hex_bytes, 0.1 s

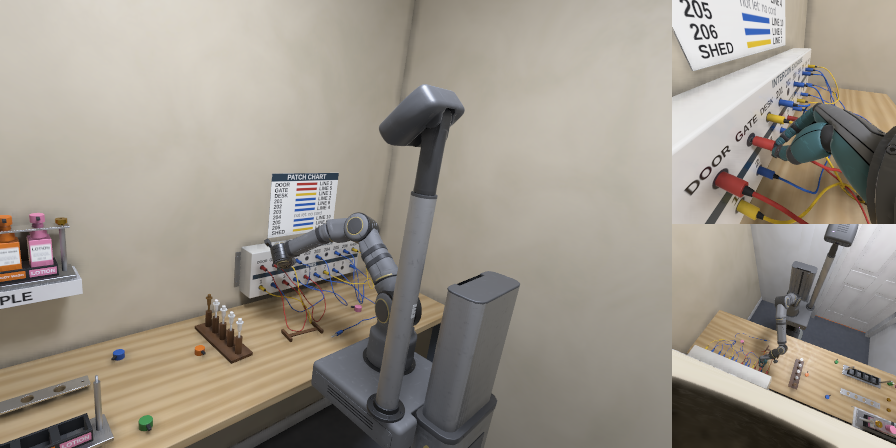R -153 587 1408, -48 71 52, 74 0 67, 0, tips 10 34 105, 13 47 105, 5 37 56. Base. Camera 777, 3 26 96, 99 -11 0

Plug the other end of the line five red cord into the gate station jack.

8057FD813800800800FFF800800800800800800800800800800800800
